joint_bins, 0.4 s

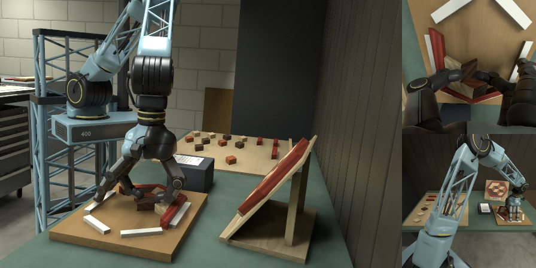R joints -17 42 -40 96 32 54 107, 751 -128 43, 0 0 -100, -79 -62 0, 26, tips 0 -27 158, 30 108 169, 0 23 160, -30 116 165. Torso joints 455. Base. Camera 1388 -509 361, -76 62 -21, 62 78 6

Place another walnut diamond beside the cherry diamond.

128 128 128 128 128 128 128 47 128 125 129 128 128 128 128 131 129 128 128 128 128 128 128 128
